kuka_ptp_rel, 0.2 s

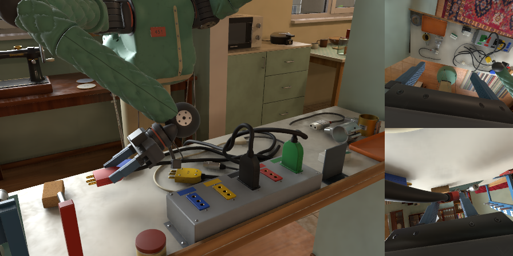R joints 104 42 -132 95 -116 109 147, 796 -487 942, -10 -87 -47, 99 -11 0, 49. L joints 120 27 -96 69 -68 106 -136, 885 148 1426, 0 0 -100, 0 -100 0, 110. Torso joints 688. Camera 1478 -676 1338, -79 48 -39, 52 85 -1

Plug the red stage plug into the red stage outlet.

R: PTP_REL {A1 2.11, A2 0.70, A3 2.80, A4 0.96, A5 3.78, A6 -2.02, A7 -1.72}
R: GRIP(39.4)
L: PTP_REL {A1 -0.06, A2 0.01, A3 -0.02, A4 0.00, A5 -0.03, A6 -0.05, A7 -0.02}
